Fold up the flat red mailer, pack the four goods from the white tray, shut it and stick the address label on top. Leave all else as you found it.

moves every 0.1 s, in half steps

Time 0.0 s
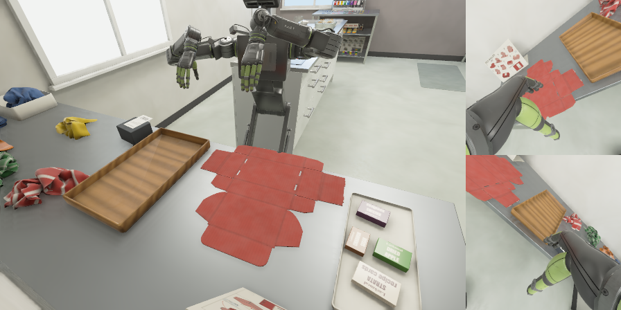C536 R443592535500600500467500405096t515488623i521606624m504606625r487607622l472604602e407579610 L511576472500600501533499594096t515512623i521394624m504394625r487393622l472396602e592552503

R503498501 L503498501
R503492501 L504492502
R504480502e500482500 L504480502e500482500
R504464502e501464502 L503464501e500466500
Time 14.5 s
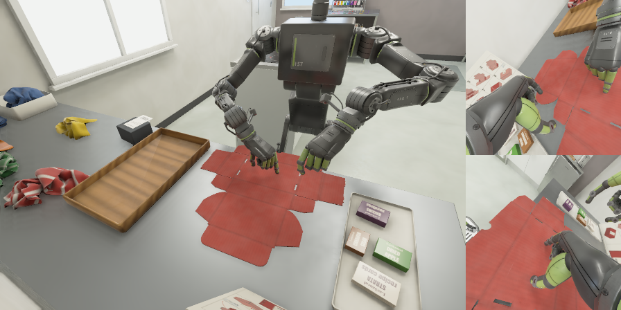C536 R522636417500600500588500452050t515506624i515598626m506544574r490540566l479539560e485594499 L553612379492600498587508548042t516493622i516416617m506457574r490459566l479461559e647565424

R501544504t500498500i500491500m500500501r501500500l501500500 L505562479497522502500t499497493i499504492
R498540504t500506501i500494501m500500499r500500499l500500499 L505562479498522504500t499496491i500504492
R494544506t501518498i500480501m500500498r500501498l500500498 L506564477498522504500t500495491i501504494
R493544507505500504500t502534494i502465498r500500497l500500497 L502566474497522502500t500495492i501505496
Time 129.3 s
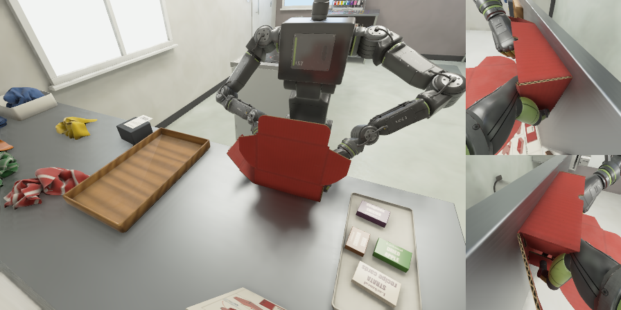C536 R518632410453547425585500447000t516536607i519549608m506546562r490543556l478541551e485610524 L567639389477568430594498467008t511467624i520443623m504445625r487445622l473444609e667576433

Lt505487497
L501526497
Rt504519488i504484486 L501524497
Rt503515491i503487489m500500501 L501514497493502504500
Rt503513492i503489490 L502504499493502507500
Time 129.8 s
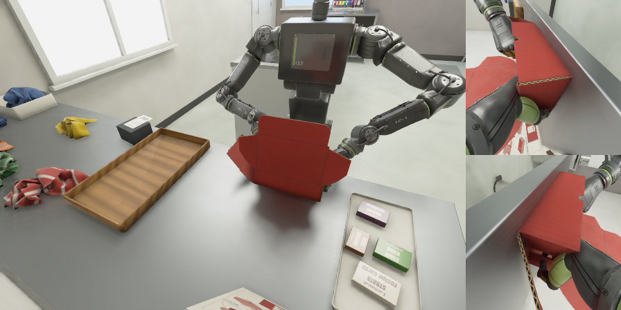C536 R518632410453547425585500447000t516536607i519549608m506546562r490543556l478541551e485610524 L567638389476567430594498467008t512467624i520443623m504445625r487445622l473444609e667576433

Rt502511493i502490492 L503498498495502513500
Rt502510494i502491493 L503498498498500516500t503488496
Rt503509495i502492494 L503508498t501488496
Rt502509496i501493495 L503522498m500501499
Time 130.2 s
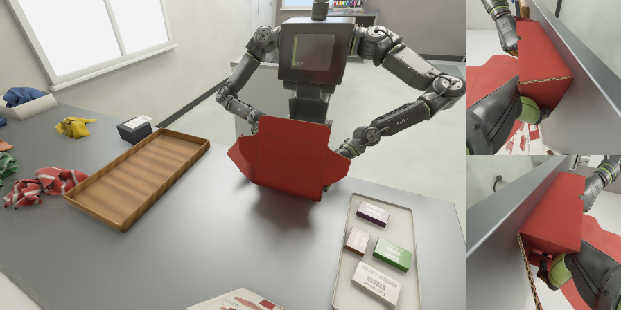C536 R518632410453547425585500447000t516535606i520549608m506546561r490543556l478541551e485610524 L567638388473566430594504467008t514467625i520443623m504445625r487444622l473443609e669579435

Rt502508496 L504532499t500487496
Ri501494495 L504540499t502487496
L505544497496504501500
L505546497493504500500
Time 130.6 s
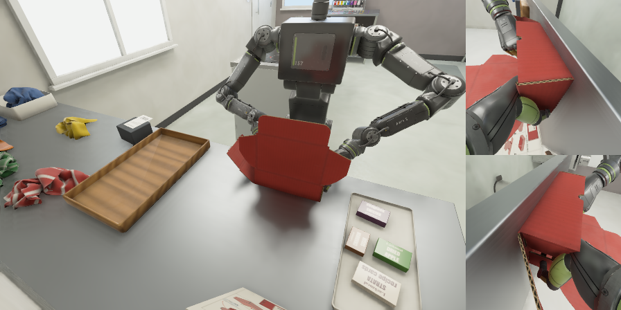C536 R518632410453547425584500446000t516535606i522549608m506546561r490543556l478541551e485610523 L567638389473567431595504468009t512468624i520443623m504445624r487445622l473443609e668578434

Rt502507496 L505546497
L505544497
Rt503507497 L504534495
L504524495
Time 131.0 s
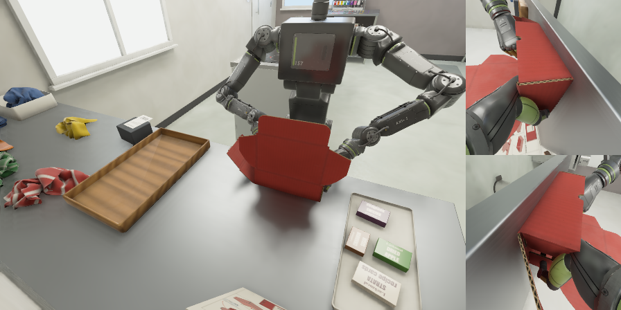C536 R518632410453547425584500447000t516535606i522549608m506546561r490543556l478541551e485610523 L567639389474568431595503468008t511467624i520443623m504445624r487445622l473443609e667576433

L504522495
Rt502507497i499494496
hold
hold
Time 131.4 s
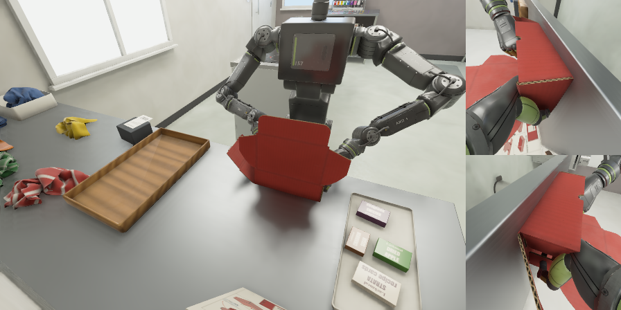C536 R518632410453547426584500446000t516535607i520549607m506546561r490543556l478541551e485610524 L567638389474567431594503467008t512467624i520443623m504445624r487444622l473443609e668577434

hold
hold
R496514501
R496508501
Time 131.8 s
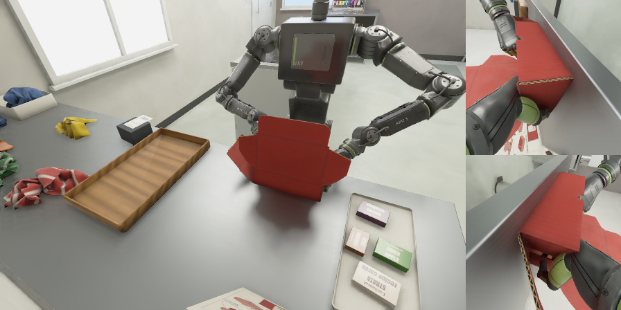C536 R518632410453548426584500446000t516535607i519549608m506546561r490543556l478541551e484610523 L567638389474567430594503467009t512467624i520443623m504445624r487445622l473443609e668578434

R497506499
hold
hold
Rt502506497i501495496 L505512497t504489497i500499501
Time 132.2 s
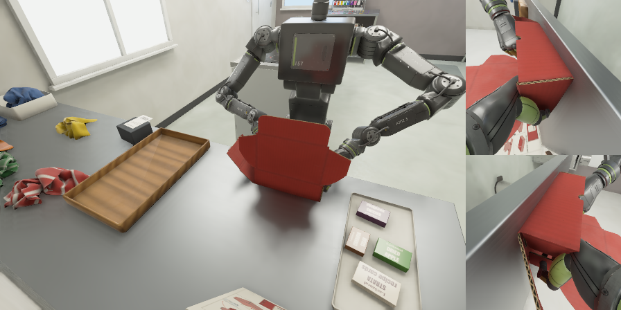C536 R518632410453547426584500446000t516535607i519549608m506546562r490543556l478541551e484610524 L567638389474567431594503467008t512467624i520443623m504445624r487444622l473443609e668578434

Rt502505497i501496497 L505506497t503490498i500498501m500499500
Rm500499502 L503518498t503492498i500498501
Rt502504498i501497498m500499503r500500501l500500501 L503534498492502503500t502493498i500498500
Rt501504498 L505548497
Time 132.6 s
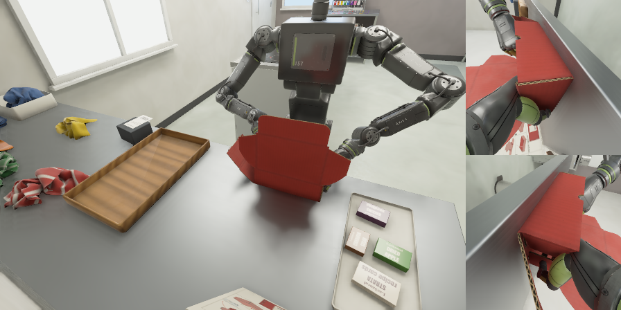C536 R518632410452547426584500446000t517535607i520549608m506545562r490543557l478541551e484610524 L567638388473566430594503467011t513468624i520441624m504444624r487444622l473443609e668578434

Rm500499504r500499502l500499502 L506558498494502499500t502493498
Rt501503498 L505560497
R499502496i500497498r500499502l501499502 L498502494500500500500i500499501r501501499
Rm500500503 L498500494t504493499
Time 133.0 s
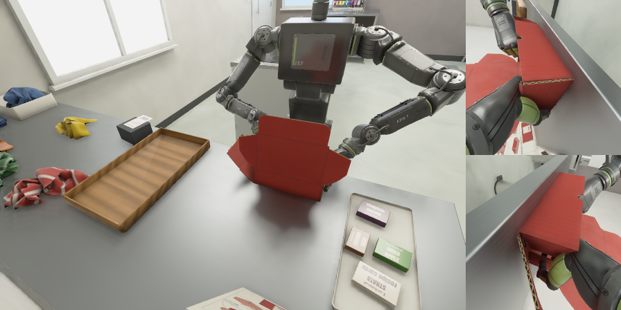C536 R518632410452547426584500446000t517535607i520549608m506544564r490542559l478540553e485610524 L567638388477571434595501468011t514467624i520440625m504444624r487444622l473443609e666573431

Rt500503498m500500503
R498504501500500500500
Lr500501500
hold
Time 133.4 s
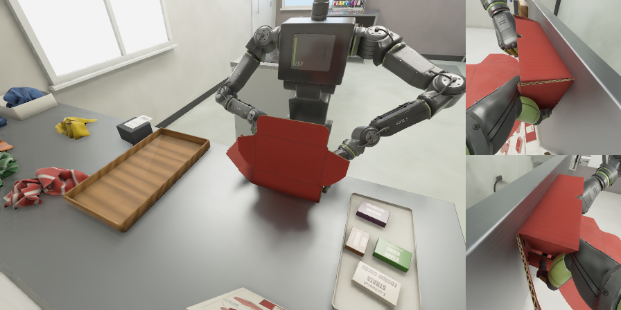C536 R518632410453547425585500447000t517535607i520549608m506544565r490542559l479540554e484610524 L566638388475569432594502467011t515468625i520439625m504444624r488444622l473443609e667575432

hold
hold
R497504499498500501500t500508496i501493495m500500503r500500501l500500501 Lt501485495i500504498m500502499r500503499
R497504499497500502500t502515492i503487490m500500502 Lt503473490i500511496m501505498r500504498l500501500
R497504499498502504500t503521487i504482485m500500501r500500499l500501499 Lt505462481i500516493m501509496r500506498l500502499
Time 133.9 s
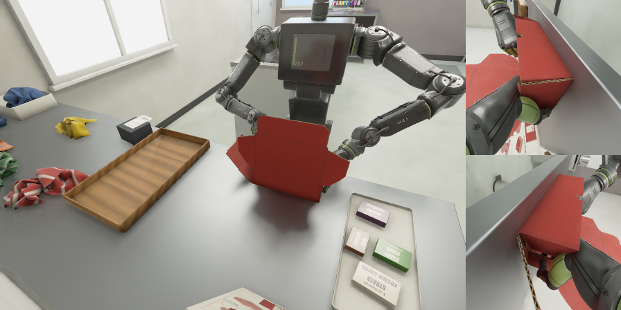C536 R518632410453546425585500447000t517535607i520549608m506544565r490542560l479540555e484610524 L566638388475569432595502468006t515466624i521446623m504445624r487444622l473443609e667576433

Ri504482484m500500499r500501497l500501498
Rt503522486i505481483m500501498 Lm500509496r501506497l500503499
Rr499501498l500501498 Li499509496r501507497l500502500
Ri505481483r499501498
Rt503522486m500500499 Ll501503499
hold
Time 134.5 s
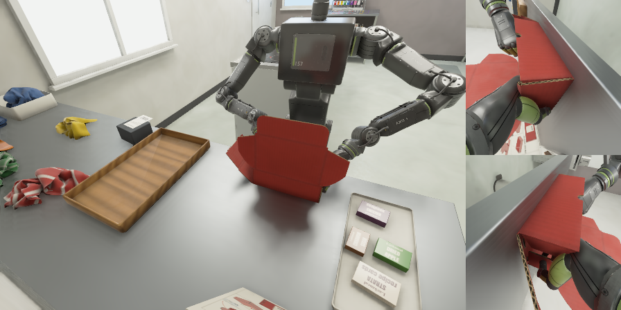C536 R518632410452546425585500447000t517536607i519549608m506545563r490543556l478542551e485611524 L566638388476569432595501468004t515465624i521447622m504445624r487444622l473443609e667575433

hold
L501508504492500510500t504470487i499505498m501507497r501506498l500502500
L501512504488500515500t503475490i500503499m501506498r501505498
L502514503488502518500t502478492i500501500m501504499r501504499l500501500
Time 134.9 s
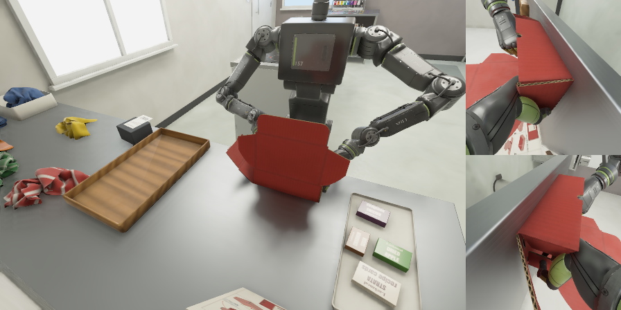C536 R518631410452545425585500447000t517536607i519549608m506545563r490543556l478542551e485611524 L566638388473566430595505468005t515466625i521447622m504446625r487444622l473443610e668578434

L504516502487502521500t502480493i501500500m500503499l500502499
L504516502487502521500t501481494i500499501r500503499
L506518501488502518500t501482494i500498501m500502499
L506528501t501482495r500504498l499502500
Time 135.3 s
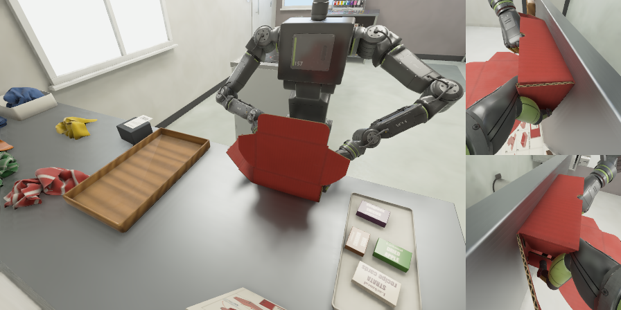C536 R518631410452545424585500447000t517536607i519549608m506545563r490543556l478542551e485611524 L566637388470564430595511470008t516468625i521446623m504446625r487443623l473442609e669582437

L506536501t501483494i500498500
L506544501484506508500t501483495m500501499
L504548502483506507500t501484495r501503499l499503499
L506550501483506504500
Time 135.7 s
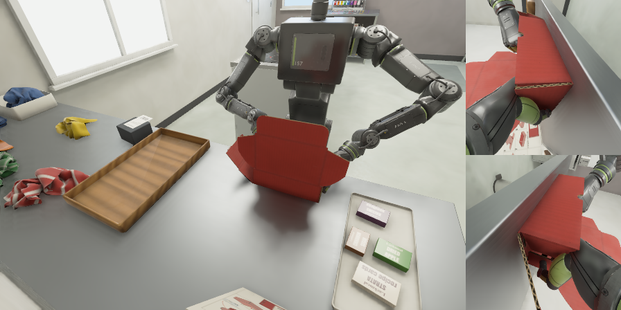C536 R518631410452546425584500446000t517536607i519549608m506545563r490543556l478542551e485611524 L566639388471566430595511471008t514468625i521445623m504445625r487443623l473441610e669583437

R503500498500500500500 L502500499500500500500
L501498497
Lm500503499
hold
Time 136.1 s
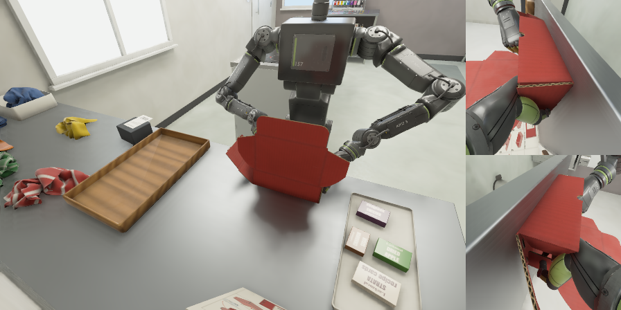C536 R518631409453546425585500447000t517536607i519549608m506545563r490543556l478542551e485610524 L566639388472568432595510471008t513467624i521444623m504444625r488442623l473441610e668580435

Rt502521486i505480481 Lt503486496l499503499
R501504504t501518489i504483485 L501502502t503484495
R502512503503500501500t501516491i504485487 L502510499i500501500
R502518503504500499500t500514492i503486488 L502514499r500505498
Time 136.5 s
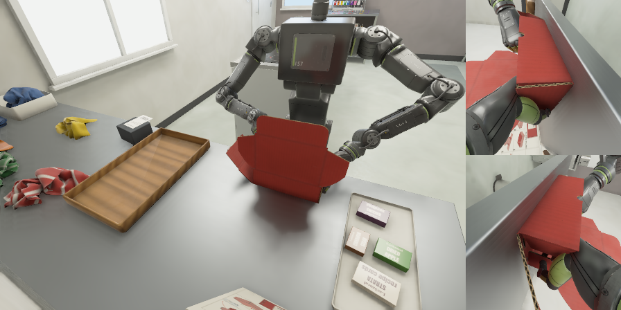C536 R518632410453546425585500447000t516536607i519549608m506545563r490543556l478542551e485611524 L566639388472567432595511471008t513467624i521445623m504444625r488442623l473440610e669581436

R503522505506500498500t500512493i503487489 L503520501t502484495
R502524506t500511494i503488490 L503522501
R501524504i502489491 Lt503483495l500503499
Rt504511494i502490493
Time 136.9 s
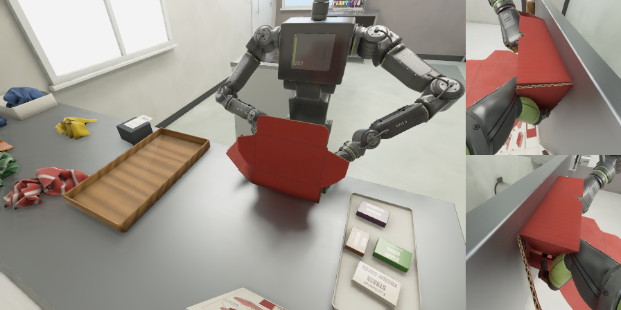C536 R518632410453548426585500447000t514535607i520549608m506545563r490543556l478542551e484610523 L566639388472568432595510471007t513467624i521445623m504445625r487442623l473440610e668580435

Ri502491493
Rt505511495 Ll499502499
Rt504510496i502492495 L503518501t504486496i500499501
Rt504509496i502493495 L503512501t503487497i500498501m500502499r500504498
Rt502505498i501496498 L503508501t503488497l500501500
Rt500501500i500499500 Lt503489497i500498500
